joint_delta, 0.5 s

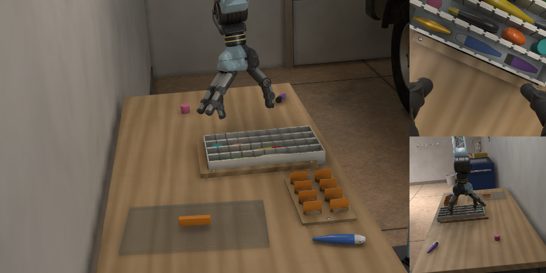R joints -4 81 -52 113 -87 -65 75, 488 -293 96, 2 23 -97, 100 -4 1, 130, tips 0 -79 177, 30 124 157, 0 75 178, -30 124 157. Torso joints 812. Camera 1319 1209 723, -39 -84 -38, -89 45 -7

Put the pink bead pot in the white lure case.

R572541446357425504284468t500513499i500500500m500479500r500500500 T497
